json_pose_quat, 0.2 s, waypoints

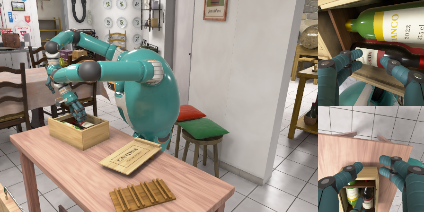R 459 -123 1038, -1 -1 -100, -86 -51 1, 28, tips 0 -23 146, 12 22 146, -12 22 147. L 380 117 941, -34 34 -87, 25 -86 -44, 30, tips 0 25 145, 12 -22 147, -12 -23 146. Base. Camera 576 1388 1441, -43 -84 -33, -90 44 3
{"right": {"position": [0.459, -0.123, 1.038], "rotation": [0.008, 0.868, -0.497, -0.001], "gripper": 0.028, "thumb": [0.000, -0.023, 0.146], "index": [0.012, 0.022, 0.146], "middle": [-0.012, 0.022, 0.147]}, "left": {"position": [0.380, 0.117, 0.941], "rotation": [0.204, -0.955, -0.161, 0.144], "gripper": 0.030, "thumb": [0.000, 0.025, 0.145], "index": [0.012, -0.022, 0.147], "middle": [-0.012, -0.023, 0.146]}, "base": [0.000, 0.000, 0.000]}

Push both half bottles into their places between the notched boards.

{"right": {"rotation": [0.009, 0.867, -0.498, -0.004], "gripper": 0.029, "thumb": [0.000, -0.023, 0.145], "index": [0.012, 0.022, 0.147]}, "left": {"position": [0.380, 0.117, 0.936], "thumb": [0.000, 0.024, 0.145], "index": [0.012, -0.023, 0.147]}}
